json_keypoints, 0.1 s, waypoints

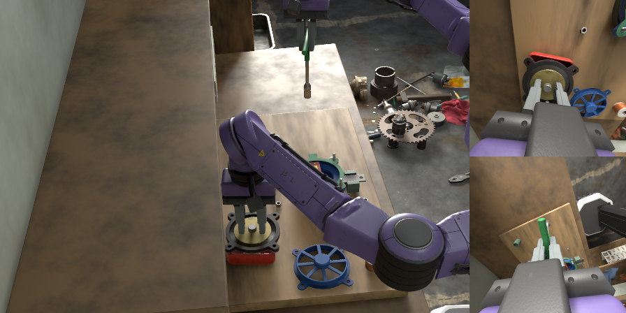R 452 -339 215, 0 0 -100, -99 17 0, 11. L 586 88 74, 0 0 -100, -100 5 0, 28. Base. Camera 538 1027 982, 6 -78 -62, -100 -1 -7
{"right": {"points": [452.4, -339.5, 335.0, 467.6, -341.8, 214.9, 436.9, -336.5, 215.0]}, "left": {"points": [585.4, 88.4, 193.7, 561.8, 89.0, 73.7, 609.5, 86.6, 73.8]}, "base": [0.0, 0.0, 0.000]}

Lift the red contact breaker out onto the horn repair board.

{"right": {"points": [452.0, -339.1, 335.8, 462.0, -340.5, 215.8, 442.3, -337.0, 215.8]}, "left": {"points": [581.7, 84.9, 210.5, 558.2, 85.3, 90.5, 606.0, 83.4, 90.6]}, "base": [0.1, 0.0, 0.000]}
